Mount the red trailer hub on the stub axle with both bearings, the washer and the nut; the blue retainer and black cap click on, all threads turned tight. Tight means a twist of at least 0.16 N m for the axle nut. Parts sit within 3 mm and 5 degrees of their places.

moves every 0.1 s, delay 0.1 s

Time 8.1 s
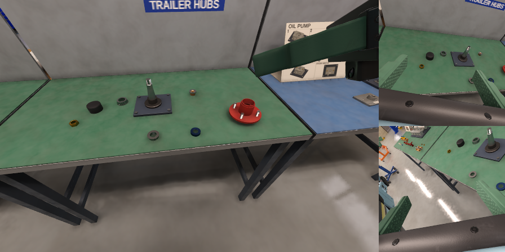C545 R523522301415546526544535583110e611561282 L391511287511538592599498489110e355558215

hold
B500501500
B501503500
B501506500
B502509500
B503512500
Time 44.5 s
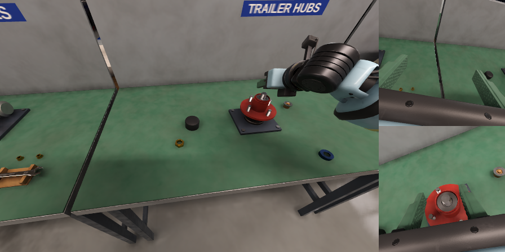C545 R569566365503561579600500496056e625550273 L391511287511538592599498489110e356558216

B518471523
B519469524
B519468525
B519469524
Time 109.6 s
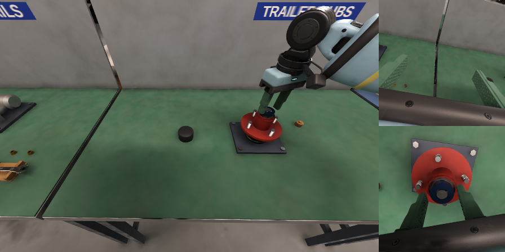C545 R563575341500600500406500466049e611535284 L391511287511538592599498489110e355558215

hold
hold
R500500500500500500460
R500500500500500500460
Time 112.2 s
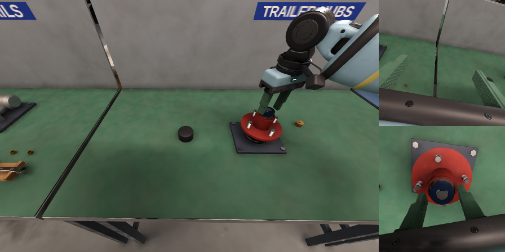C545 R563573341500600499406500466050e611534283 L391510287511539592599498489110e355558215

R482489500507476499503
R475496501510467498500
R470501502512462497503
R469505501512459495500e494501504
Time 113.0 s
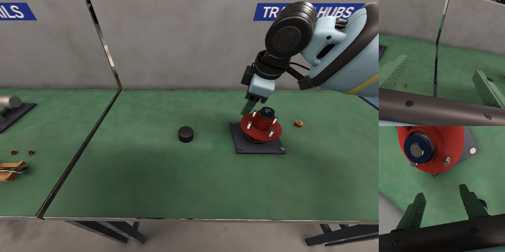C545 R543572343497596526471524408057e607533286 L391511287511539592599498489110e355558215

R471512501514460490500
R471515501514461488500
R471514502515462487504
R471515501516463486500
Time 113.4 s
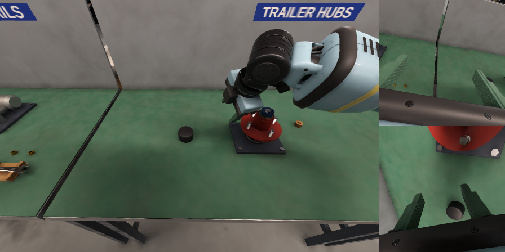C545 R530577343490590542531543415062e605536288 L391511287511539592599498489110e355559215

R471514501517464486503e491502505
R470514501517465485500
R470513500518465484500
R471513500519466483500
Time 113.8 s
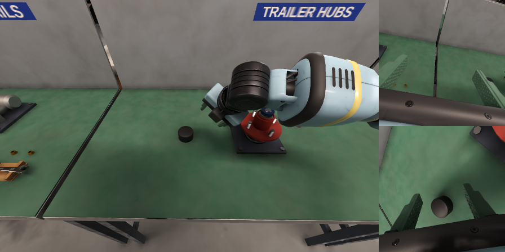C545 R517583344482581556577547457069e601538290 L391511287511539592599498489110e355558215

R471514500520467482505
R471514500521469482500
R471513500521470482500
R473513500520473482500e482499507
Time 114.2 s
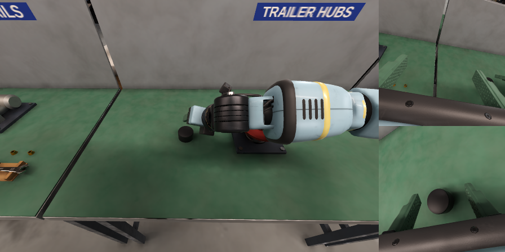C545 R505589344471569566595528513074e595539293 L391511287511538592599498489110e355558215

R478512500518478485500e484499506
R487508500511487491500
hold
hold
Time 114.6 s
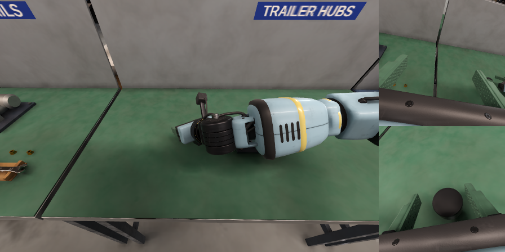C545 R496594343463559571589500546074e589538295 L391510287511539592599498489110e355558215

hold
R502507502500500501500
R503514503
R503519503500500501500
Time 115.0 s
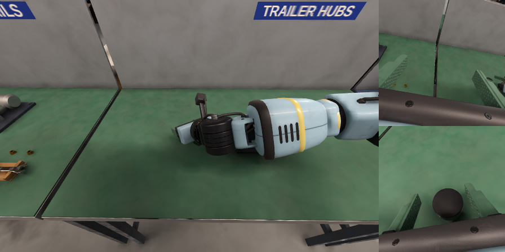C545 R496594344462559571588500547074e590539295 L391510287511538592599498489110e355558215

R501518502
R500515500
R500509500
R500504500
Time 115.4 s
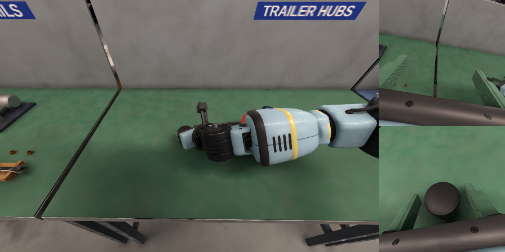C545 R497602344462559571588500547074e590545295 L391510287511538592599498489110e355558215

hold
hold
R500500500500500500460
R500500500500500500460
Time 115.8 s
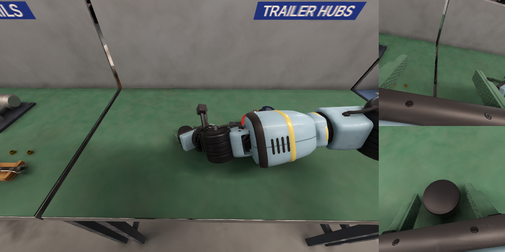C545 R497603344462559571588501547074e590546295 L391510287511538592599498489110e355558215

R500500500500500500460
R500500500500500500490
R500500500500500500490
R500500500500500500490
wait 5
R500495500
R501488499
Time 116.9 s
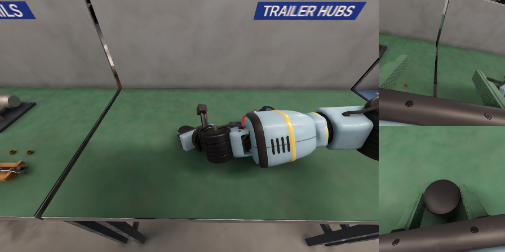C545 R497603344462559571588501547057e590546295 L391510287511538592599498489110e355558215

R508480498500502500500
R516475496500505500500
R529473493500508500500
R539473491499511500500
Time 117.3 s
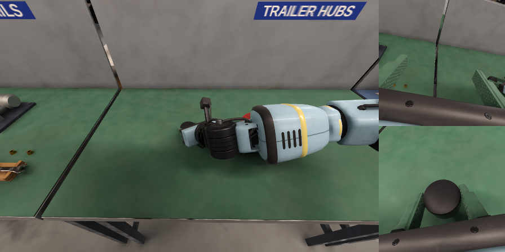C545 R499597344463559572589500545057e593541294 L391510287511538592599498489110e355558215

R545473490499512500500
R545473489500512500500e529481482
R545472489500513500500e528481481
R545473489500513500500e526483479
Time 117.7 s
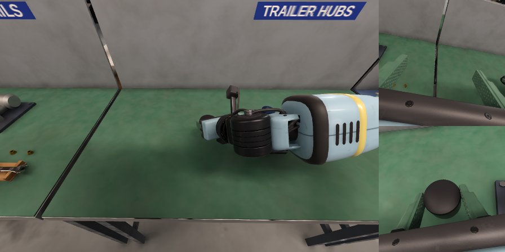C545 R518584339476559577596501529057e605534287 L391511287511538592599498489110e355558215

R546474489500513499500e528484477
R546473489500512499500
R545475489499512500500
R541478490500511500500
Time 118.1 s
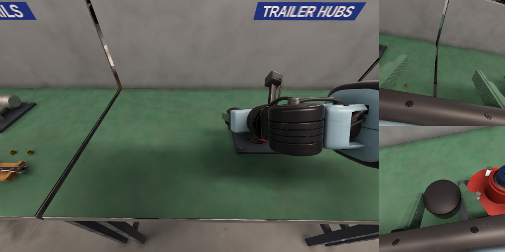C545 R537572335491559580599500511057e617527278 L391511287511539592599498489110e355558215

R525488494500507500500
R509496498
hold
hold
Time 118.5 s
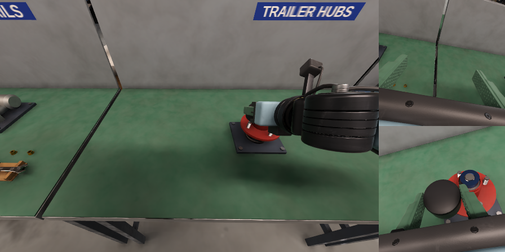C545 R548566332499559581600501500057e623525271 L391511287511538592599498489110e355558215

R504500504
R510500508
R519500515500501499500
R525501520
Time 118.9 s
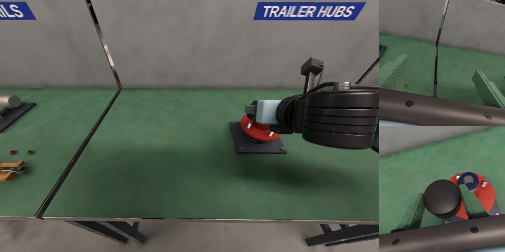C545 R550566333499559581600501500057e625526269 L391511287511538592599498489110e355558215

R527502522
R525503520e512504486
R517506513
R508510506
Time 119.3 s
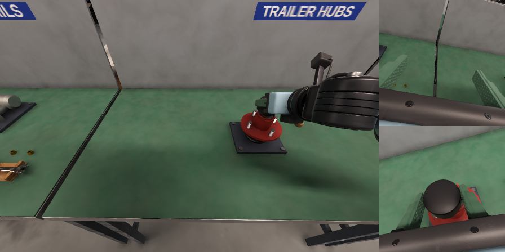C545 R561567342501559581600500499057e630528264 L391511287511538592599498489110e355558215

R502513502
R500511501
R500510500
R500508500
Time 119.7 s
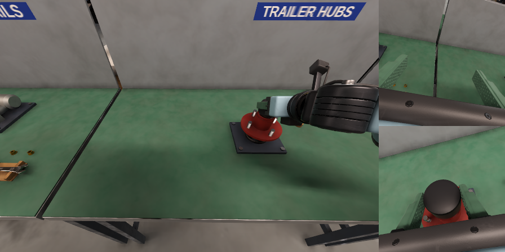C545 R563572344501559581600500499057e631531263 L391511287511538592599498489110e355558215

R500505500
R500503500
R500503500
hold
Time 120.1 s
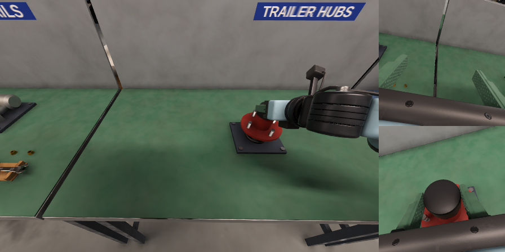C545 R563574344501559581600500499057e631532264 L391511287511538592599498489110e355558215

hold
hold
R500501500
R500503500
R500505500
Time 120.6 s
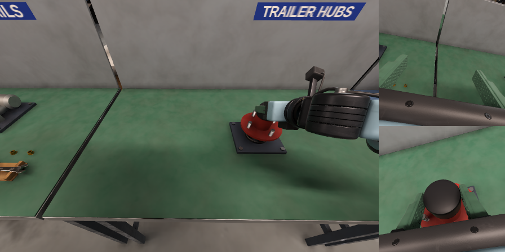C545 R563575344501559581600500499057e630532264 L391511287511538592599498489110e355558215

R500508500
R500509500
R500510500
hold
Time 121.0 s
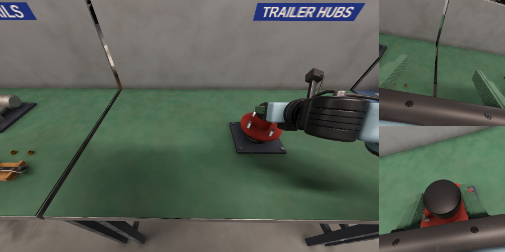C545 R563575344501558582600500499057e631533264 L391511287511538592599498489110e355558215

hold
R500509501
R500507501
R500504500
R500500500
R500498500
R500497500
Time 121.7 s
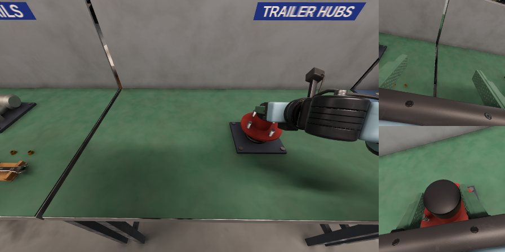C545 R563575344501558581600500499057e631533264 L391511287511539592599498489110e355558215

hold
hold
R500497500500499500517
hold
hold
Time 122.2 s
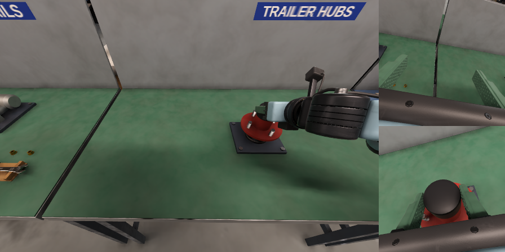C545 R563575344500559581600500500059e631532264 L391511287511538592599498489110e355558215

R500501500
hold
hold
hold
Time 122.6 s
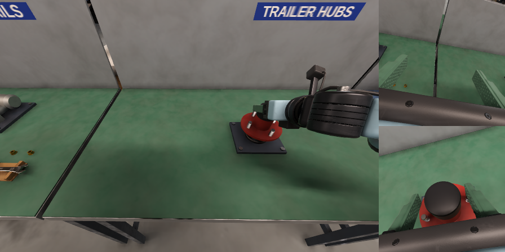C545 R563574344500559581600500500074e631532264 L391511287511538592599498489110e355558215

hold
R500494497
R501486495
R507478491
R514474489
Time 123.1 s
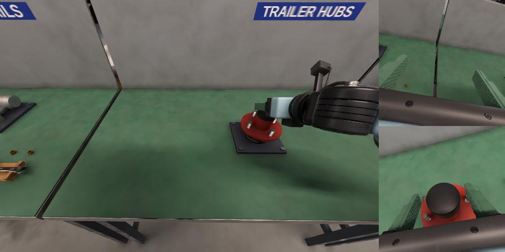C545 R564570342500559581600500500074e631531263 L391511287511538592599498489110e355558215

R528478487e516495469
R541484487
R546488487
R544490488500500499500
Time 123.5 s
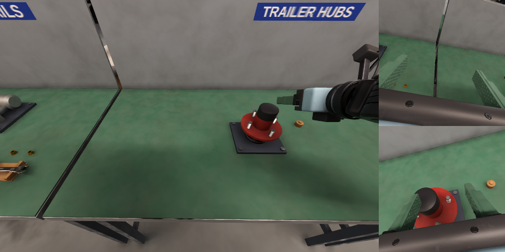C545 R577562337500559581600500500074e638530250 L391511287511538592599498489110e355558215

R533492491
R521495494
R510498498
hold
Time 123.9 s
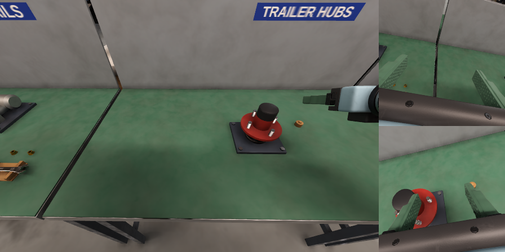C545 R590559333500559581600500500074e644535236 L391511287511538592599498489110e355558215

R500500500
hold
hold
hold
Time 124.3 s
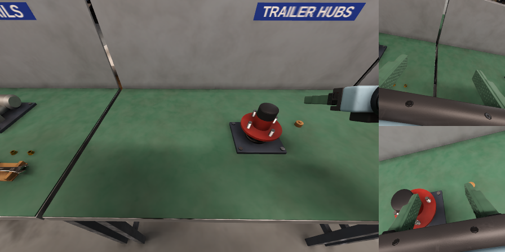C545 R590559333500559581600499500074e644535235 L391511287511538592599498489110e355558215

hold
hold
hold
hold
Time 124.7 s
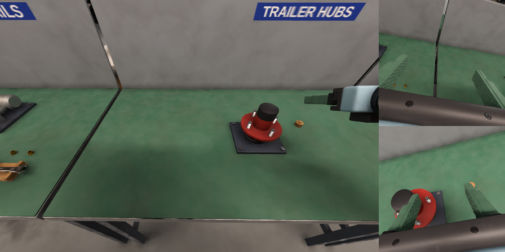C545 R590559333500559581600499500074e644535235 L391511287511538592599498489110e355558215

done
